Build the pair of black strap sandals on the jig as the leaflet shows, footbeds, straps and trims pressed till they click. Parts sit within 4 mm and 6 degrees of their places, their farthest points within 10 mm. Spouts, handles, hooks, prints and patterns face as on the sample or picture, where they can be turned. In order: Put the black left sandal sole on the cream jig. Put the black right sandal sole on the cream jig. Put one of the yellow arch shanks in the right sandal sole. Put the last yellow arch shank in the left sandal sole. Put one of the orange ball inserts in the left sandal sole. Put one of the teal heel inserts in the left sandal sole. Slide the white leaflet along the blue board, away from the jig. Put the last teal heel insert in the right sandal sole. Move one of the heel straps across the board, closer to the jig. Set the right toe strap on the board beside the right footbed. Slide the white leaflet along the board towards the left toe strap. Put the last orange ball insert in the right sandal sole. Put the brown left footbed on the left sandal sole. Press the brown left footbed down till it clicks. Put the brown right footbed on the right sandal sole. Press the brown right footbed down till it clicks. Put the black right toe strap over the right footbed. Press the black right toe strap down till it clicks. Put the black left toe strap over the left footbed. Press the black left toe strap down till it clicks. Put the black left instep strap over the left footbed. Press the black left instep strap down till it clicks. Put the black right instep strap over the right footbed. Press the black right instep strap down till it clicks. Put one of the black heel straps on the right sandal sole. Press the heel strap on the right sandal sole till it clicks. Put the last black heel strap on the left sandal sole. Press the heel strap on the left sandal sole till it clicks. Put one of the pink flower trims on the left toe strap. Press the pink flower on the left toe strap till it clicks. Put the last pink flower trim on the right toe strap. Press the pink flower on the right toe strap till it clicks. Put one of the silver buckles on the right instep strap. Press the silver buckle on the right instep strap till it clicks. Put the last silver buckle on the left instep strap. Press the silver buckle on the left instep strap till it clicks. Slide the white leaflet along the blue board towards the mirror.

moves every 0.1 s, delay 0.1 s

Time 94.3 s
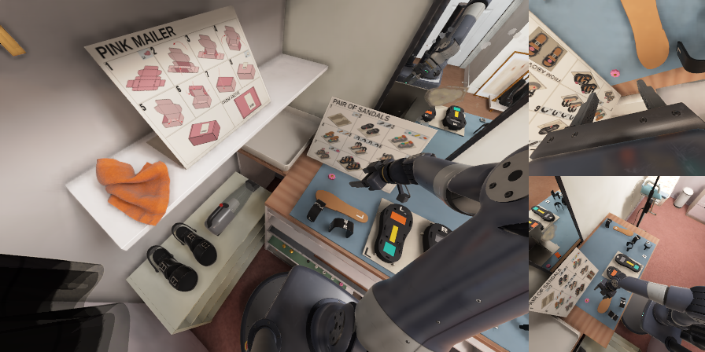C553 R585638357482585550427522436072e566533272

R456496542502500492500
R457496543502500492500
R458495545502500491500
R460496546502500490500
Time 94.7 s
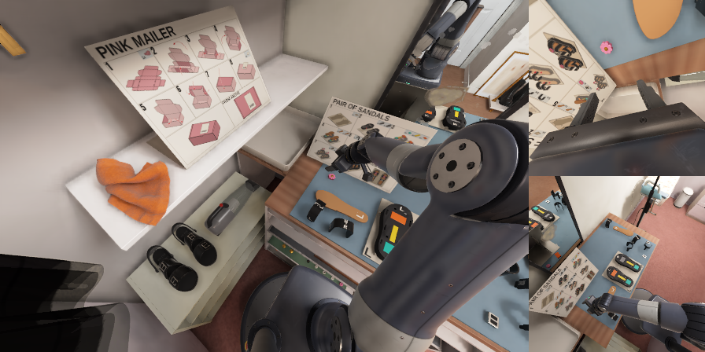C553 R565637375492586551430532436072e556537280

R465496549502500489500
R471496552501500487500
R479498556501500485500
R489499557502500485500
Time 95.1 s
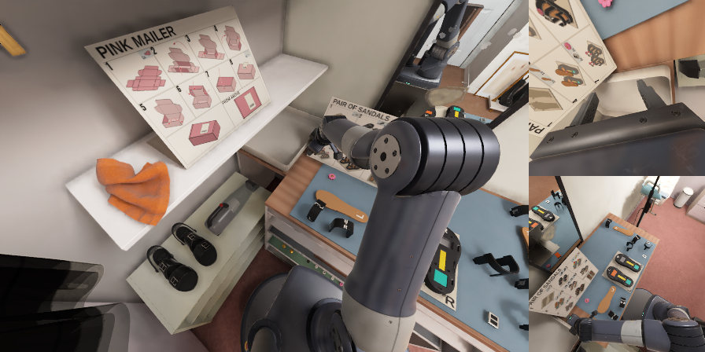C553 R551636397508585552437545436072e547547295

R501500556502500485500
R511501553502500486500
R518504548501500488500
R522505543501500489500
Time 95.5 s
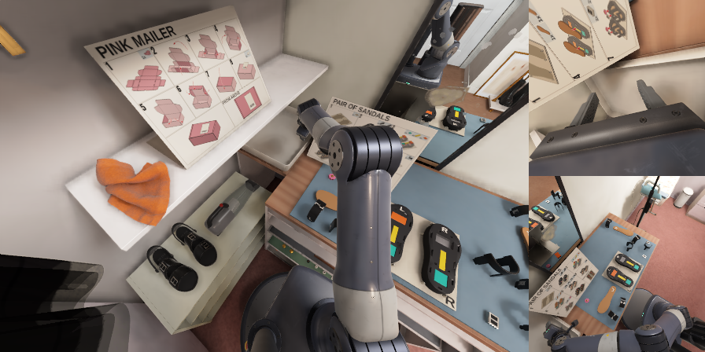C553 R551636421526580554448559437072e543566311

R524506537501500491500
R523508530501500493500
R518510521501500495500
R513510515501500497500
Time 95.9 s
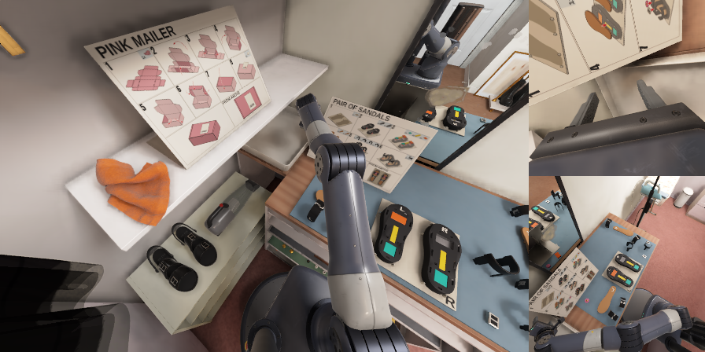C553 R560640437535576554456565438072e544588321

R507506507
hold
hold
R500498499
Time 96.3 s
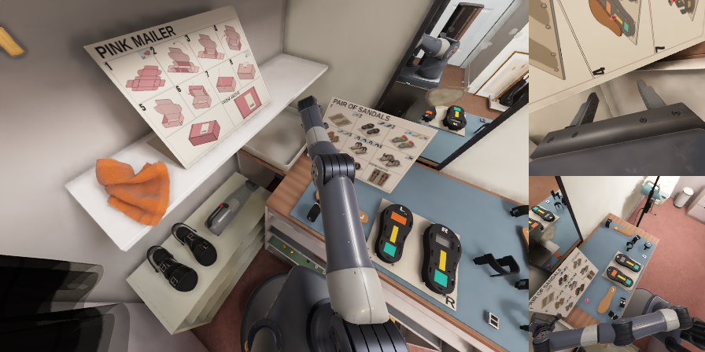C553 R562643440536575555457566438072e545593323

hold
hold
hold
hold
R501498498
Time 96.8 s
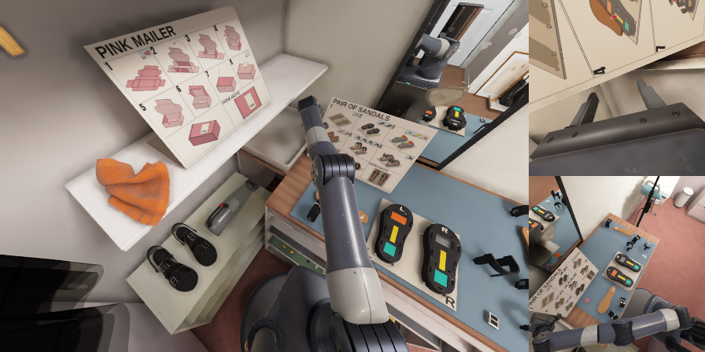C553 R562643440536575555457566438072e545594323

R501498497
hold
hold
hold
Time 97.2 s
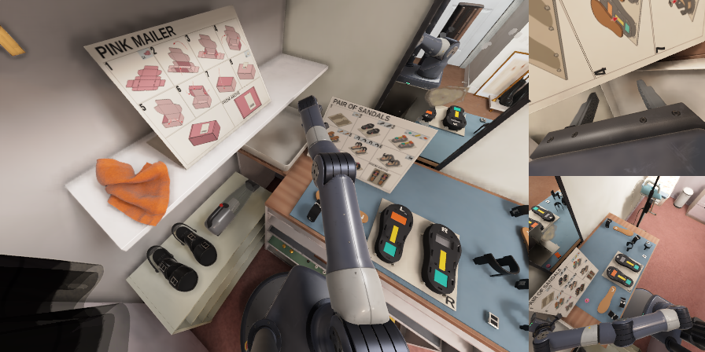C553 R563642439536575555457566438072e545593323

R506499494
R512499490499500499500
R515498488
R515500488
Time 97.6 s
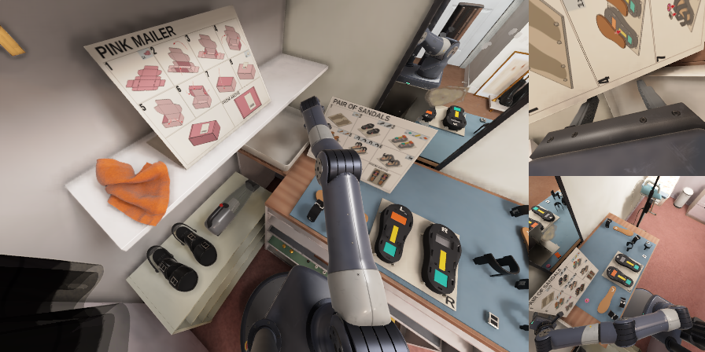C553 R567643437537576554457566438072e547586321

R518499486
R523499483
R530499478
R535499475
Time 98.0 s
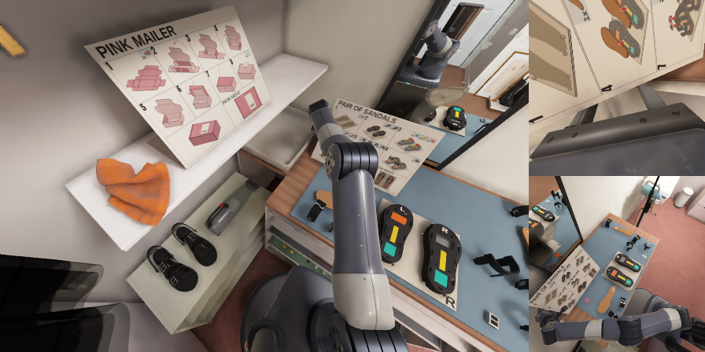C553 R576642430537575554458566437072e552576317

R537499473
R537499472
R537499472
R538499473
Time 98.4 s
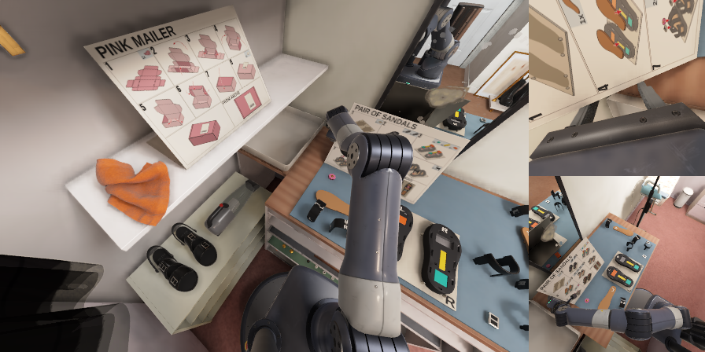C553 R591642420537575554458566438073e559565310

R538499473
R537498473
R537499473
R538500473
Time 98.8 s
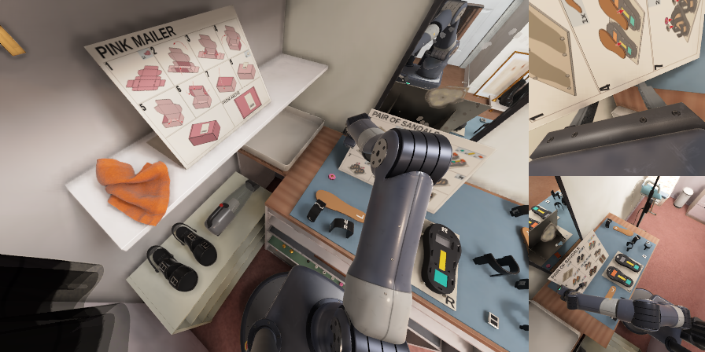C553 R607642409537575554458566437072e567559304

R539500472
R538500473500501501500
R538499473
R538498473
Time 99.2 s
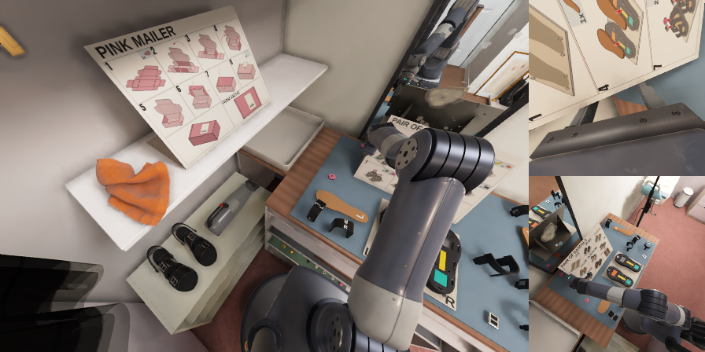C553 R623643398537576554457565438072e575555298

R537498473
R538499473
R537499474
R537500473
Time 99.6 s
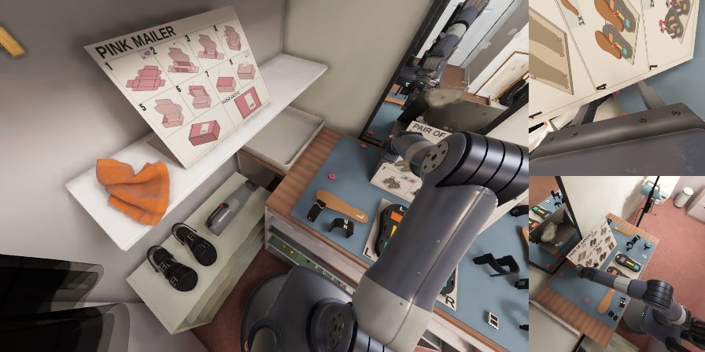C553 R639643387537576554457565438072e582554293

R533499476
R527499480
R519499486500501500500
R512499491
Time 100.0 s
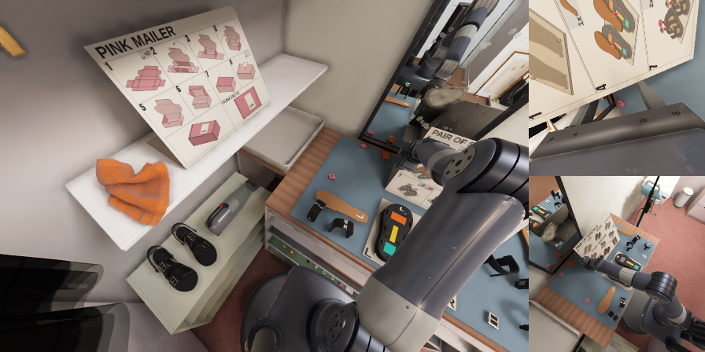C553 R651642379537575554457566438073e588553289

R507499494
R506499494
hold
R500500499
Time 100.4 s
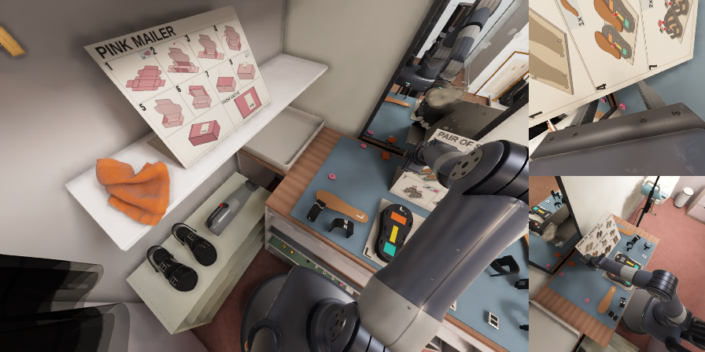C553 R653642377537576554457566438073e589553288

R492500505
R486499510
R488498508
hold
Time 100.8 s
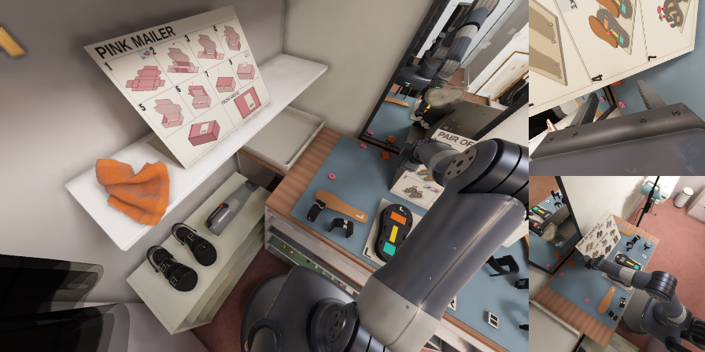C553 R650643380537576554457565438072e587554290

R499499499
hold
hold
hold
R499499499
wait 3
R494491492
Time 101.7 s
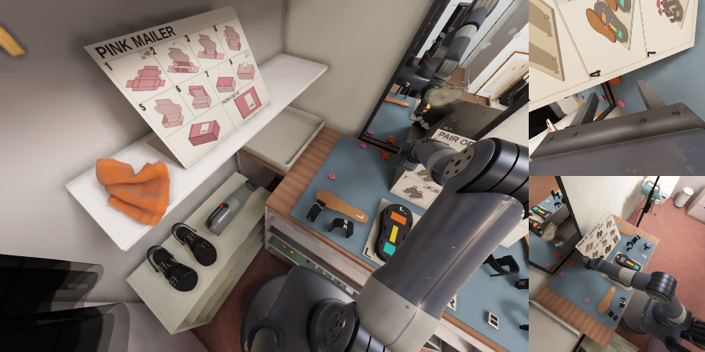C553 R649643381537576554457565438072e587553290

R488481483
R481473472
R477473466
R479480469
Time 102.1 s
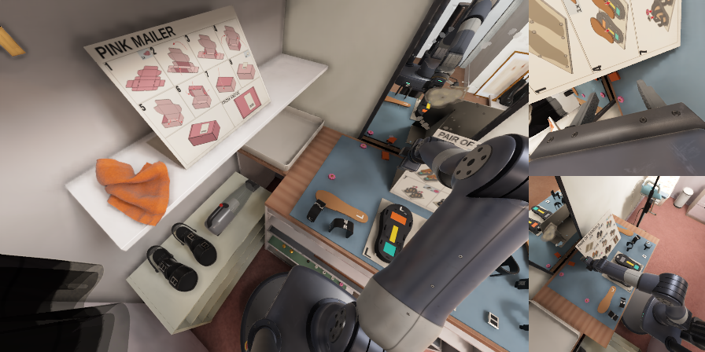C553 R643634372537575554457566438072e580543280

R484488477500500500500
R492496488
hold
R500500499
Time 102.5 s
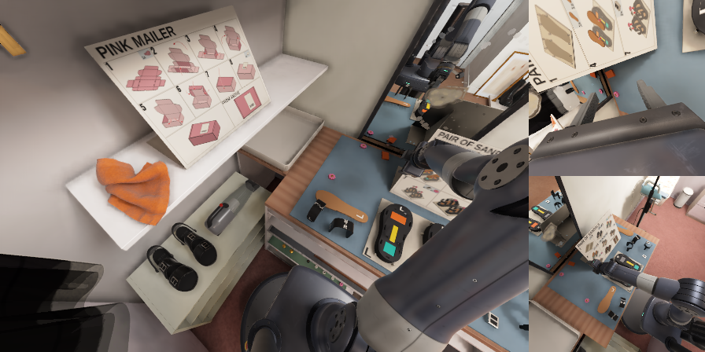C553 R638630364537575554457566438072e577538275

hold
R500499499 B500499500
B500490500
B500476500
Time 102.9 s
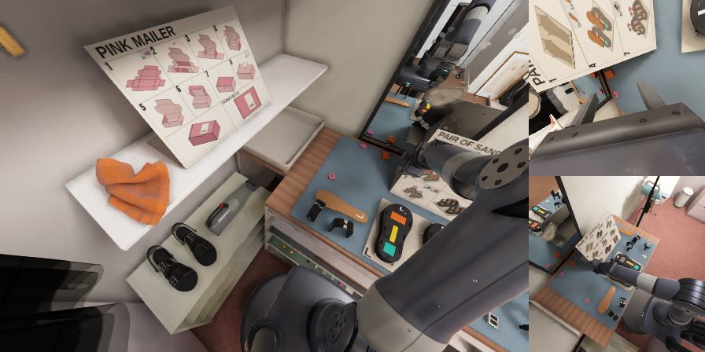C553 R638630364537575554457566438072e577538274

B500466500
B501467500
B501479500
hold
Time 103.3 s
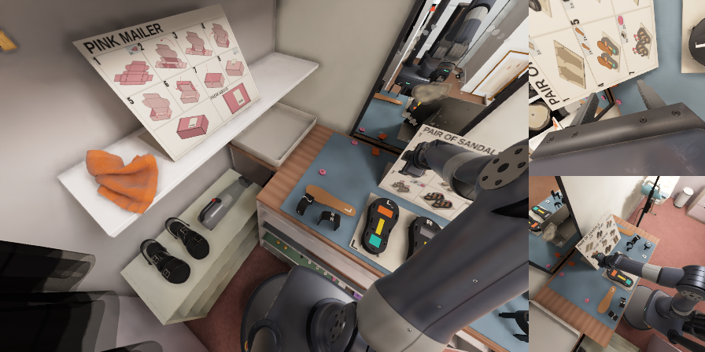C553 R638630364537575554457566438072e575538276

hold
hold
hold
hold
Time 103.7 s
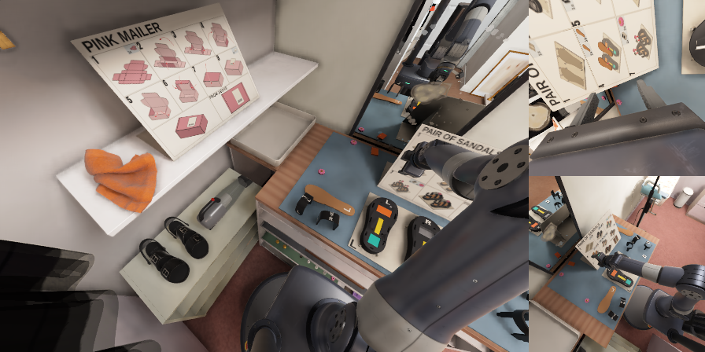C553 R638630364537575554457566438072e577538275

hold
hold
R492495505499496497481
R484493512496491493500
R477499519493485488500
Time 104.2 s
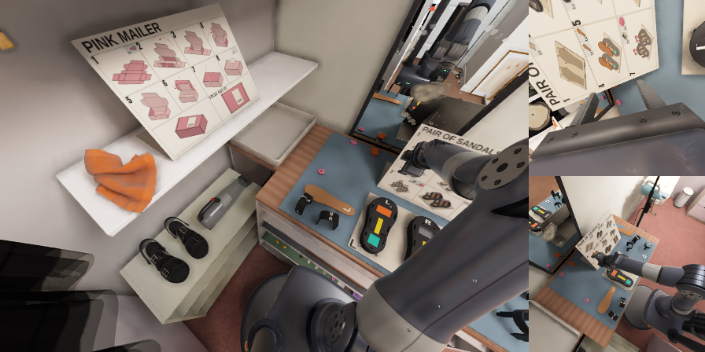C553 R636629366537575555462566436067e575538276

R474508525491479483500
R477515528490476480500
R484519529490476480500
R492523529489476480500
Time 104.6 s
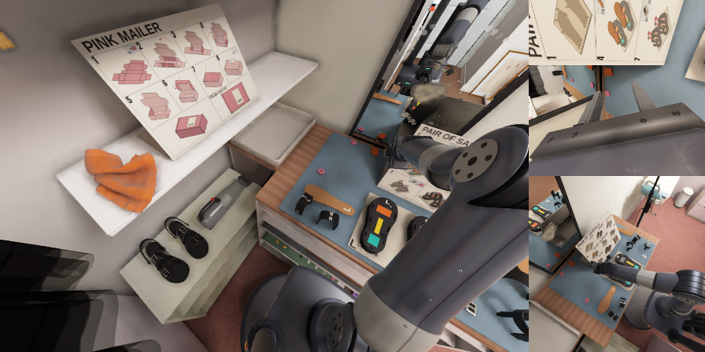C553 R626633377539573556501561421053e573542284

R500524531489476480500
R509525534489477479500
R517526537490478479500
R523526540490479481500
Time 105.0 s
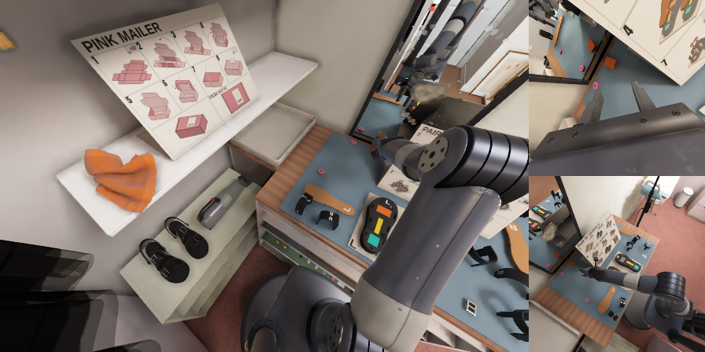C553 R627644391542570558545540420053e577555297

R528526541491481482500
R531524540492484484500
R532522538493486487500
R530519535495489489500
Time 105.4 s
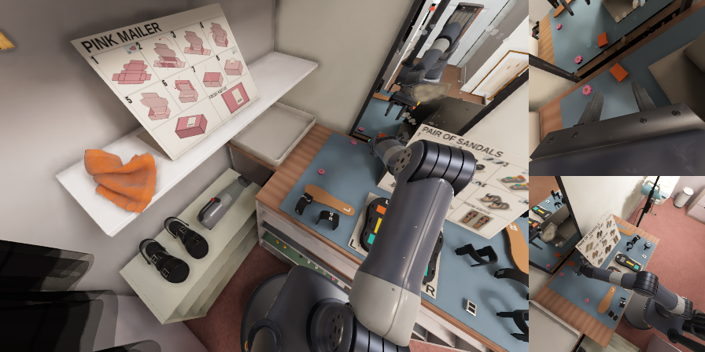C553 R639656410543567560573514433053e584577309

R527518530496492491500
R520516523498495494500
R514513516499497497500
R508507508500498498500
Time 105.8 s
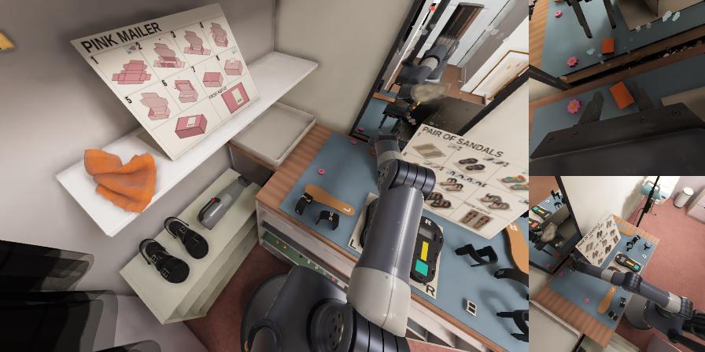C553 R648664422544566561581501441053e588598315

hold
hold
hold
R500506498
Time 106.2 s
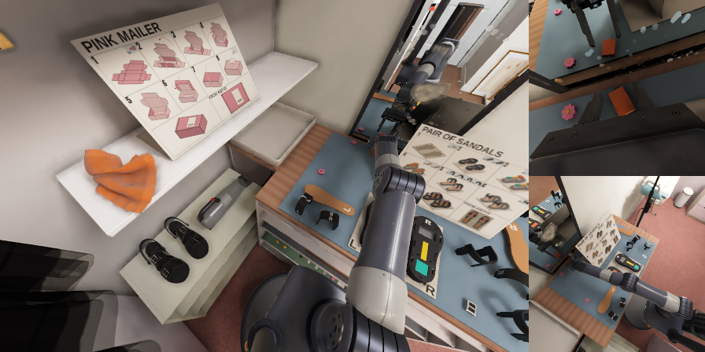C553 R650665423544566562582500442053e589600315

R500513497501500501500
R500514497
R500508499
R500503499
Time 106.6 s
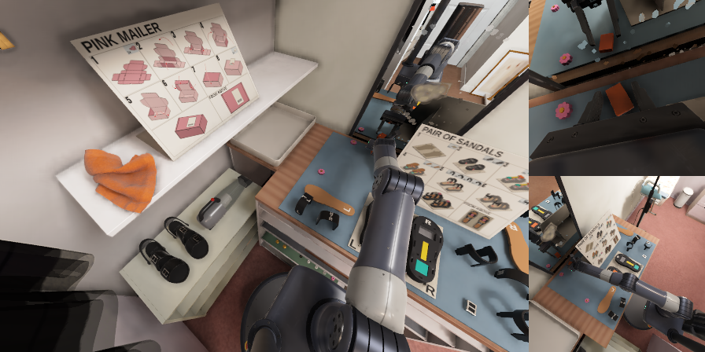C553 R650670423543566562582501442053e589603315

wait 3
R500499499500500500460
R500499499500500500460
R499499499500500500460
hold
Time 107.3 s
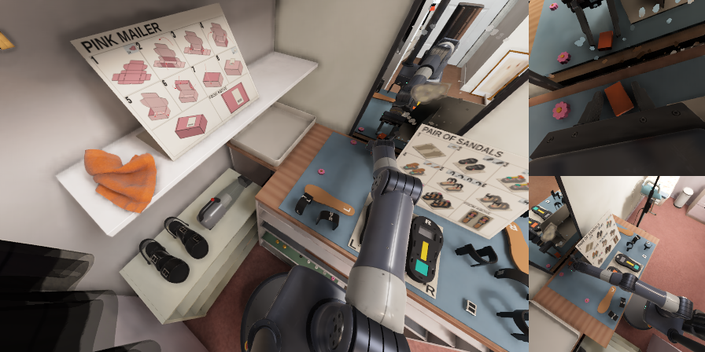C553 R650671423543565562581501442053e589603315

hold
hold
R500499499500500500460
R500499499500500500463
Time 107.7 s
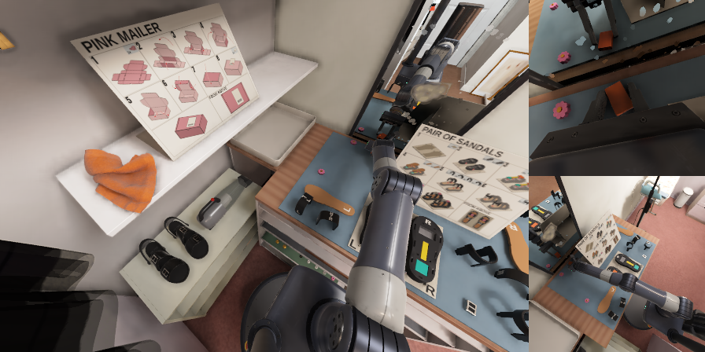C553 R650671423543565562582501442034e589603315

hold
hold
R498495495500501501500
R492488487499502502500
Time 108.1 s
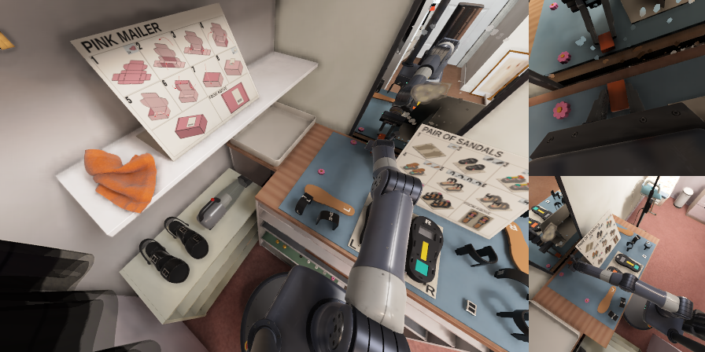C553 R649671422543566562581501442033e589602315

R485483477498504502500
R477484466497507504500
R472486457496510505500
R468486450495513506500
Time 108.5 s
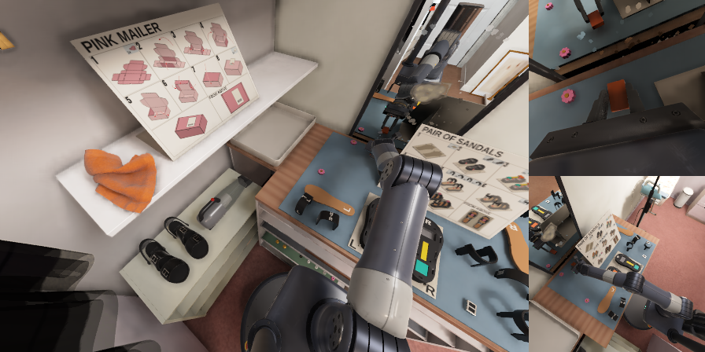C553 R641664409545570555575503434033e584580311

R468487444495516507500
R468488441494518507500
R471489438493521506500
R475490436493524505500
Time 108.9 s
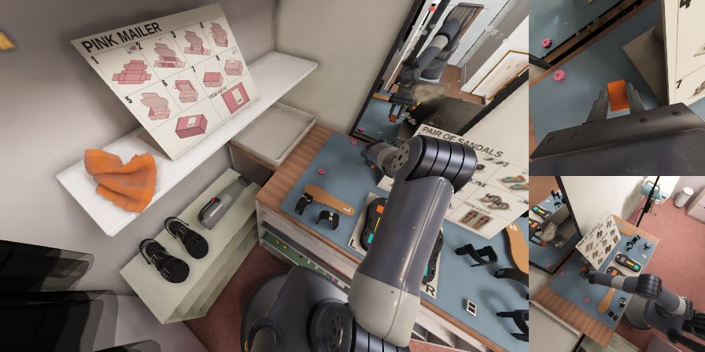C553 R628660385550578537555503417033e575560302

R481490433493527504500
R487490431493529502500
R496491429493531499500
R506492430493532497500
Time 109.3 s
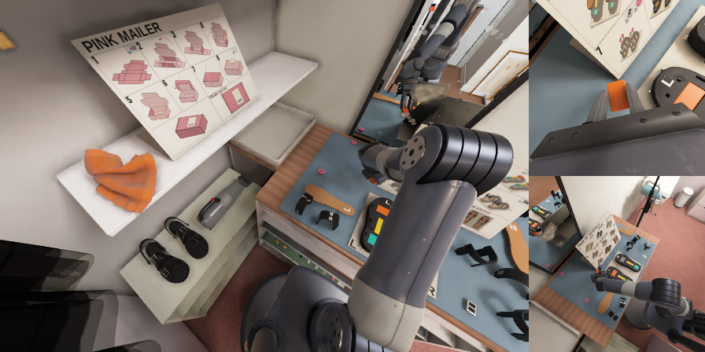C553 R622656356557582507517496402033e569549294

R517493431493533495500
R526495434494531492500
R535497438494528490500
R541499443495525489500
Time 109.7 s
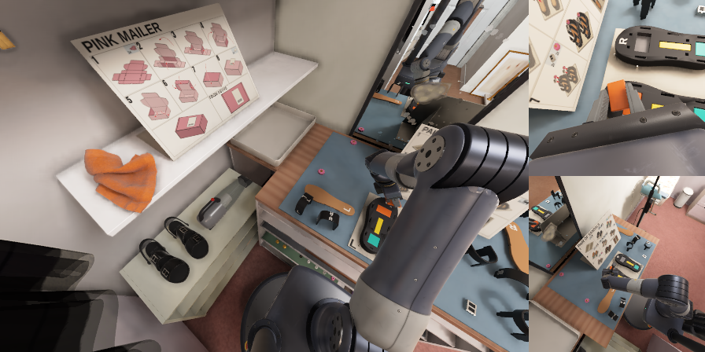C553 R632654328561575474473489405033e574548291

R544502448496522488500
R545506453496518488500
R539509463497514491500
R527511476498508494500
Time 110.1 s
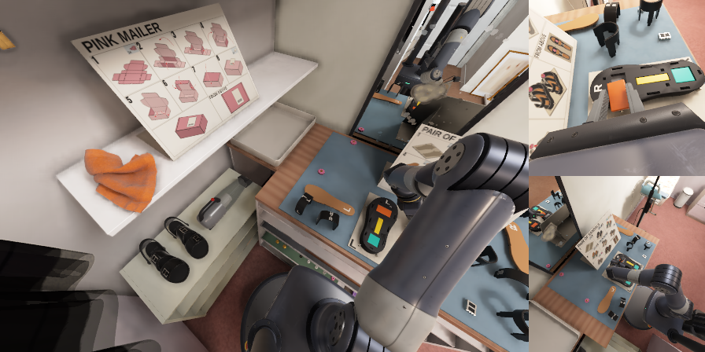C553 R650656309562564453446491416033e585554291

R515510487499504496500
R506505494
hold
hold
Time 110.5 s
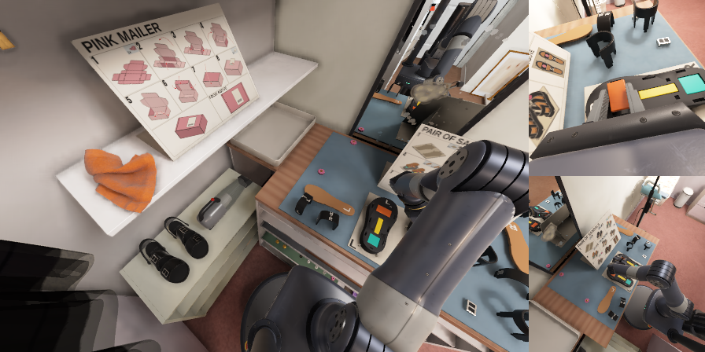C553 R654659306562561451443492418033e589557292

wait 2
R499503500500500501500
R499507501499500501500
R500507500
R500504500
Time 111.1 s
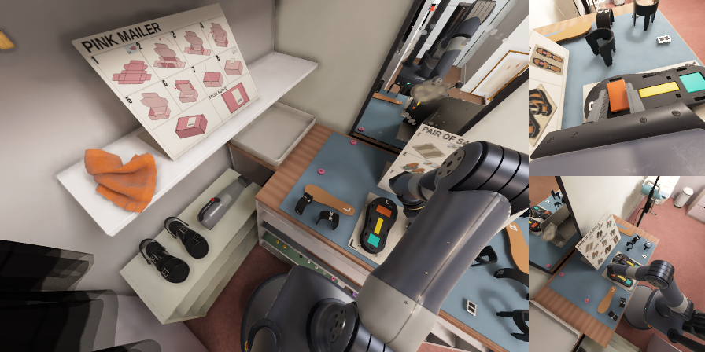C553 R654661306561561450443490418033e589558293

R499502501
R499501503501500500500
R499501501504500500500
R499502498507500500500
